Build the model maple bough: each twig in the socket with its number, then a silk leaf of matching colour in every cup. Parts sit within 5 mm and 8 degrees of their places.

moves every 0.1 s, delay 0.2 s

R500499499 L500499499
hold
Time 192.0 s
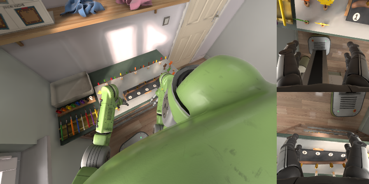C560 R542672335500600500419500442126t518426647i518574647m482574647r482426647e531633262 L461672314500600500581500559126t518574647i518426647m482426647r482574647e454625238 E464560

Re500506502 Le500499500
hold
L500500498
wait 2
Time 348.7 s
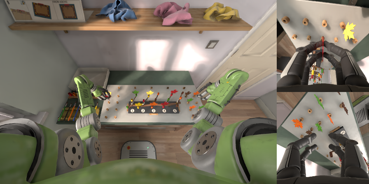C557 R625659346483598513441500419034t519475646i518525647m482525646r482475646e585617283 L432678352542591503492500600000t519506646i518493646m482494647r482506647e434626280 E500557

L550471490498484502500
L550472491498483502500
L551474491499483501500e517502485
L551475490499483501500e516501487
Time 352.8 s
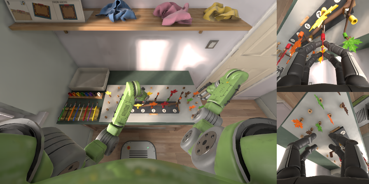C557 R625659346483598513441500419034t519475646i518525647m482525646r482475646e585617283 L510656339527591532424501565000t519508646i518492646m482492648r482508648e458636260 E500557

Lt500511500i500489500m500488499r500512499
Lt500511500i500489500m500488499r500512499
hold
Lm500496500r500504500
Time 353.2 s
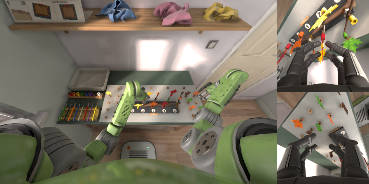C557 R625659346483598513441500419034t519475646i518525647m482525646r482475646e585617283 L510656339527591532424501565015t519516646i518485646m482484647r482516647e458636260 E500557

hold
L499498499
L499492499
L499483499
L499470499500501500500
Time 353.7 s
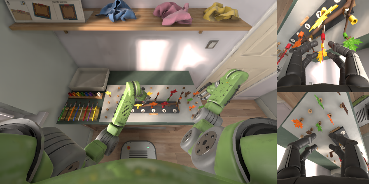C557 R625659346483598513441500419034t519475646i518525647m482525646r482475646e585617283 L510656339527591532424501565026t519521646i518479646m482479647r482521646e458636260 E500557

L498460500500503501500
L492457505499505501500
L485463511499506501500
L473477521499507501500
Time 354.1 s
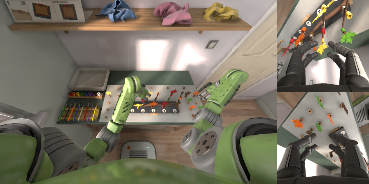C557 R625659346483598513441500419034t519475646i518525647m482525646r482475646e585617283 L510645339528591531425500566026t519521646i518479646m482479647r482521646e461632264 E500557

L462491528499509502500
L455503532499510502500
L452510531499511502500
L451516529499513502500
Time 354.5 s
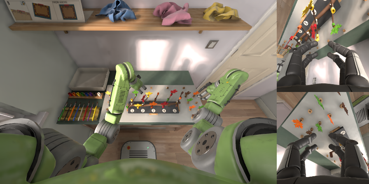C557 R625659346483598513441500419034t519475646i518525647m482525646r482475646e584617283 L500635347529592527432500573026t519521646i518479646m482479647r482521646e460624273 E500557

L450518526499514502500
L450520523499514502500
L448521521500514502500
L448523519500514501500
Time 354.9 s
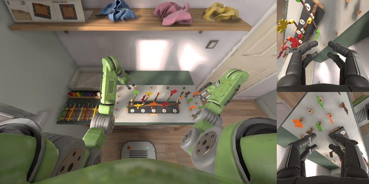C557 R625659346483598513441500419034t519475646i518525647m482525646r482475646e585617283 L480641359531593519447501585026t519521646i518479646m482479647r482521646e454621280 E500557

L447524516499514501500
L448525514499514501500
L448526511500513501500
L449528509500513501500
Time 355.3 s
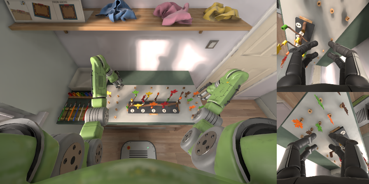C557 R625659346483598513441500419034t519475646i518525647m482525646r482475646e585617283 L459651368533594510465502594026t519521646i518479646m482479647r482521646e445618288 E500557

L450530506500512500500
L453535504500512500500
L458540502500511500500
L470546501500509500500
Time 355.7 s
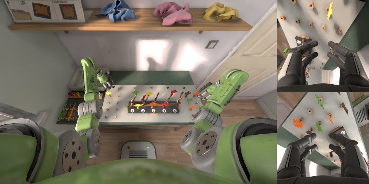C557 R625659346483598513441500419034t519475646i518525647m482525646r482475646e585617283 L439663372535594503484503599026t519521646i518479646m482479647r482521646e436614296 E500557

L481549500501507500500
L491547500501505501500
L498539500501503501500
L502529499
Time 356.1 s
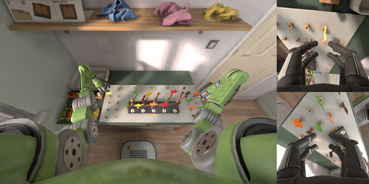C557 R625659346483598513441500419034t519475646i518525647m482525646r482475646e585617283 L426681372536593497498504600026t519521646i518479646m482479647r482521646e429613302 E500557

L502519499
L501509499e501503502
Le501503500
hold
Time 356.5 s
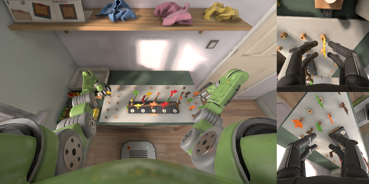C557 R625659346483598513441500419034t519475646i518525647m482525646r482475646e585617282 L425694372536593496500504600026t519521646i518479646m482479647r482521646e428613305 E500557

hold
hold
hold
hold
L500500498
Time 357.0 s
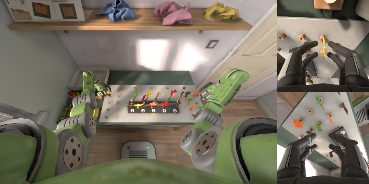C557 R625659346483598513441500419034t519475646i518525647m482525646r482475646e585617283 L425695373535594497500503600026t519521646i518479646m482479647r482521646e428614305 E500557

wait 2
L500499499
hold
Lt500496500i500504500m500505500r500495500
hold
Lm500505500
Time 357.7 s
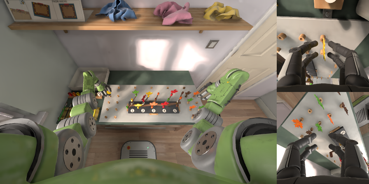C557 R625659346483598513441500419034t519475646i518525647m482525646r482475646e585617283 L425695373535594497500504600026t519521646i518479646m482479647r482521646e428614305 E500557

Lt500497500i500504500m500505500r500495500
Lt500497500i500504500m500505500r500495500
Lt500497500i500504500m500505500
Lt500497501i500504500m500505500r500495500
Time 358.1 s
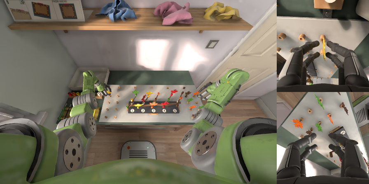C557 R625659346483598513441500419034t519475646i518525647m482525646r482475646e585617283 L425695373535594497500504600017t519516646i518484646m482485647r482516646e428614305 E500557

Lt500497501i500504500m500505500r500495500
Lt500496500i500504500m500505500r500495500
Lt500495500i500504500m500505500r500495500
Lt500495500i500504500m500505500r500495500
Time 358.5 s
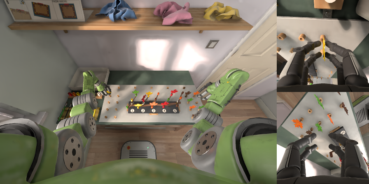C557 R625659346483598513441500419034t519475646i518525647m482525646r482475646e585617283 L425695373535594497500504600008t519513647i518488646m482490647r482510647e428614305 E500557

Lt500495500i500504500
Lt500495500i500504500m500501499r500500499
Lt500499499i500502499m500504498r500496498
L500496498t500496498i500507497m500510496r500491496
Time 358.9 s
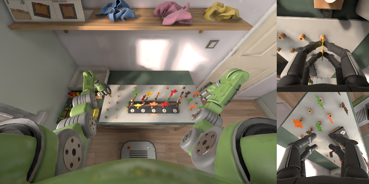C557 R625659346483598513441500419034t519475646i518525647m482525646r482475646e585617283 L425695373535594497500503600000t519507647i518492647m482493648r482507647e428614305 E500557

L500490498t500494497i500510495m500513495r500487495
L500484498m500512495
L501479498t500494497
L509477494500501500500i500508496r500489495
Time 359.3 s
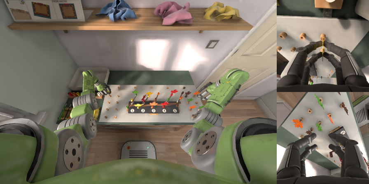C557 R625659346483598513441500419034t519475646i518525647m482525646r482475646e585617283 L425692373535594497500503600000t519506646i518493646m482494647r482507647e428614304 E500557

L521474488501503501500
L533472481501505501500e521516478
L541469478501506501500e523515477
L545468476501507502500
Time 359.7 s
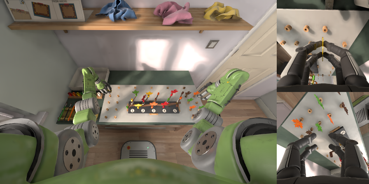C557 R625659346483598513441500419034t519475646i518525647m482525646r482475646e585617283 L431683370534594497502502600000t519506646i518493646m482494647r482507647e432617299 E500557

L546469476501509502500
L546470476500510502500
L545470477500510502500
L546470476500509502500
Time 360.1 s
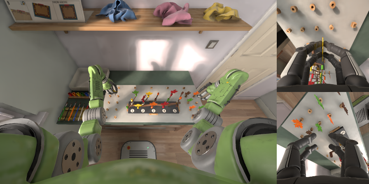C557 R625659346483598513441500419034t519475646i518525647m482525646r482475646e585617283 L449671361530595496513500599000t519506646i518493646m482494647r482507647e441623289 E500557

L546470475500509502500
L546471476500509501500
L545472476500508501500
L541476478500507501500
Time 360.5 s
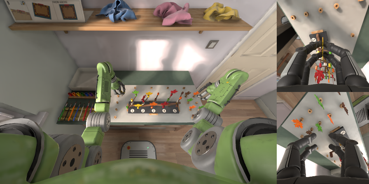C557 R625659346483598513441500419034t519475646i518525647m482525646r482475646e585617283 L467658351526596494525500597000t519506646i518493646m482494647r482507647e449620281 E500557

L536480481500505501500
L526488485500504500500
L514499491
L505505496
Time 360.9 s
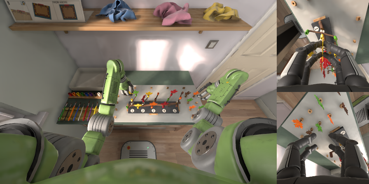C557 R625659346483598513441500419034t519475646i518525647m482525646r482475646e585617283 L484649343523597493533499594000t519506646i518493646m482494647r482507647e455615277 E500557

hold
hold
hold
hold
